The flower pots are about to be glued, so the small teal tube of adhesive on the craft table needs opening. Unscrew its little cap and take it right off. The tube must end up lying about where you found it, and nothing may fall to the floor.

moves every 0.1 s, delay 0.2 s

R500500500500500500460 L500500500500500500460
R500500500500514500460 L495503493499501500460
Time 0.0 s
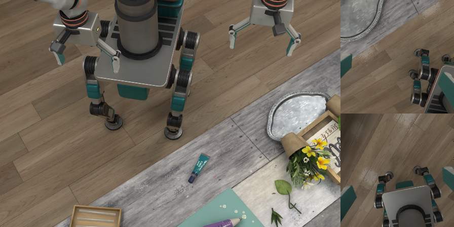C557 R441708420500600500402500518144e362644449 L560706432500600500402500519144e618646493

R500500500500537500460 L489506482498502501460
R500500500500553500460 L482510471497504501460e493497469
R500500499500557500460 L478512465497504501460
R500500500500554500460 L476513463496505501460
R500500500500557500473 L472514458495505502482
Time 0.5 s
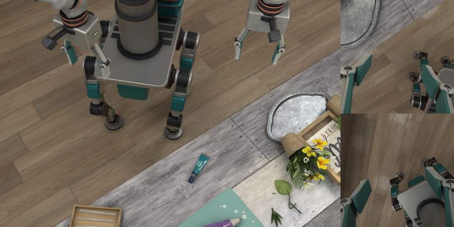C557 R441708420500600500421500561073e362645449 L555708424500600498402500522064e616644485

R500501500500563500500e499513496 L468517451495507503500
R500500500500569500500 L465519445494507503500
R500500500500572500500 L463520442493508503500
R500500500500573500500 L462520442493508503500e469491452
R500500500500573500500 L462520443493508503500e470498453
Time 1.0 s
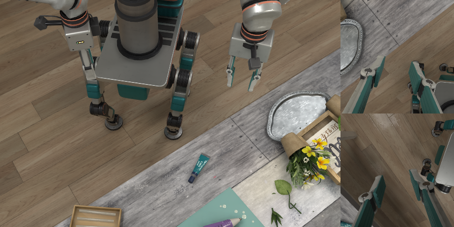C557 R441708419500600500498500600046e361650447 L542715405497600493405500530046e605634466

R500501500500573500500 L463520442493508503500e468501454
R500500500500573500500e501518496 L463520442493508503500e467504456
R500500500500573500500 L463521443493508504500
R500500500500573500500 L463523444493507504500
R500501500500573500500 L467530449493507503500
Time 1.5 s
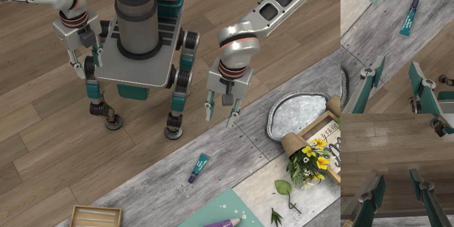C557 R441707420500600500585500552046e362656446 L527724382493599486409499540046e590634446

R500501500500573500500e504520495 L473535457493507502500
R500500500500573501500 L481539471494506502500
R501500500500572500500 L490538483494505502500
R501500500500556500500 L496529492
R500500501500534500500 L499516498497502501500
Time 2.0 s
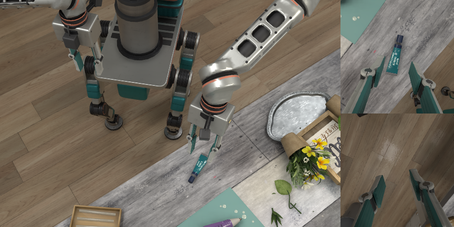C557 R441708419500600500588500453046e363664444 L517738366489597480412500548046e579641434

hold
L500501500
hold
hold
R500500500500523500500 L499509496
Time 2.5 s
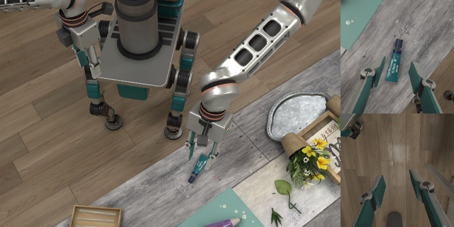C557 R441708420501600500570500429046e363666444 L516742365487597478413500550046e580643433

R500500500500546500500 L498517493
R500500499501565500500e504511498 L497525492
R500500499501567500500e502506499 L497526492
R500500500500549500500 L497522494
R500499501500528500500 L498517495499500501500
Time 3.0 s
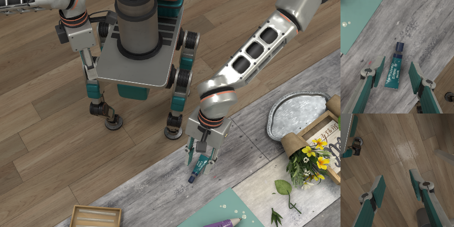C557 R441708419501600500519500402046e364669443 L515748363487597478413500550046e577646430

R500500500500510500500 L499511497
hold
L500502500
L500500500500500500471
hold
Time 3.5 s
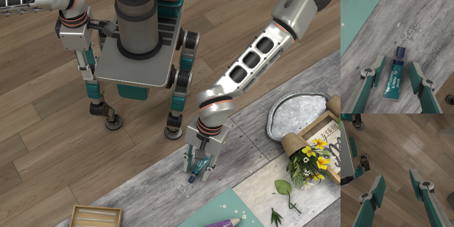C557 R441708419501600500495500400046e364669443 L515753362487596477413500550046e576649428

hold
hold
L500500500500500500494
hold
hold
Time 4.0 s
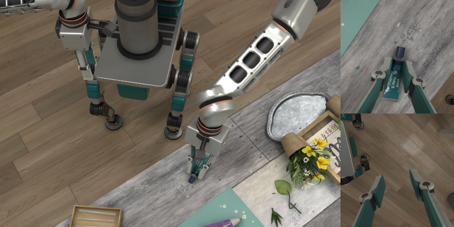C557 R441708419501600500495500400046e364669443 L515753362487597477413500550020e576649428

hold
R505501488501505495500e498502501 L500489500499503500500
R510501476502509489500e497510501 L499479500497506501500e511496508
R514502465503514484500 L498472499495511502500e518496513
R516502461503515481500 L498473499494516503500e522502514
R516503460504516480500 L496475497492520504500
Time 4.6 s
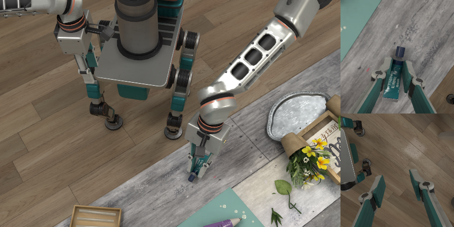C557 R443708414510600502488503401046e364671443 L515748362485596476416500555020e579648430

R516502459503516480500 L494475496492522504500
R516502459503516481500 L492476495491522504500
R516501459503516481500 L490476493491521504500
R516502458503516481500 L488478492491521504500
R516502458503516480500 L487480491492521504500
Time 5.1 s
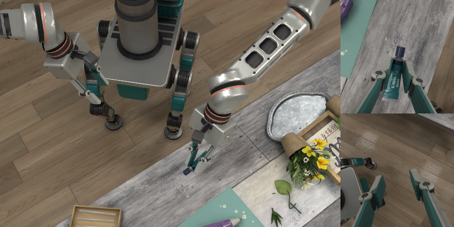C557 R450709397537593502468515406046e366684443 L512738360472592471436504576020e587650435

R515502458503517481500 L486481491492522504500
R516501459503517481500 L485482490492522504500e501506499
R516501459503517481500 L484484489491522505500e500506498
R516501458502517480500 L482484488491521505500e496505495
R516502458502517480500 L481486488491521504500e494504494
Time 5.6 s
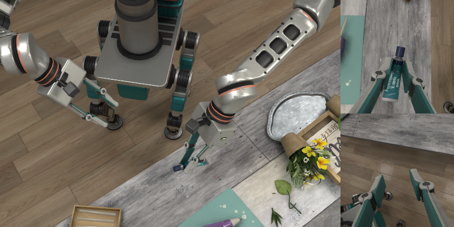C557 R456709380560580496454530417046e373695444 L506730356458586472462511592020e588653436

R516501458502516480500 L481486488491522504500
R518501459503516481500 L482486488491522504500
R520503460503517481500 L482487489491522504500
R523506462503517481500 L481487488491521505500
R525508466502517481500 L481487488491521504500
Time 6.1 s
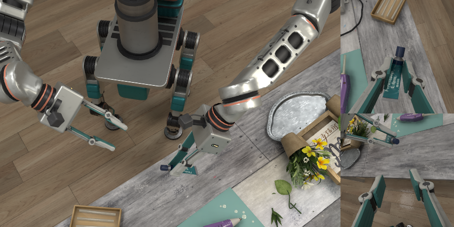C557 R463710363577561484447548430046e382703445 L499724351445580477490521597020e585657432

R526508473502515483500 L482487489491521504500
R525509481502513485500 L483488490492520504500
R518506489501509490500 L488492493494514503500
hold
hold
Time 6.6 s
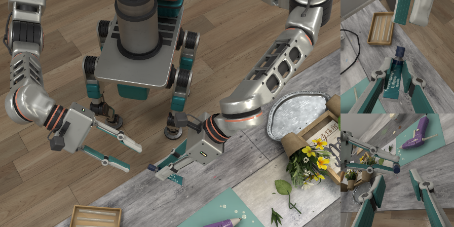C557 R473714352585544470447563443046e392712448 L492719347435575485516533593020e580662427

hold
hold
hold
hold
R508504498500500499482
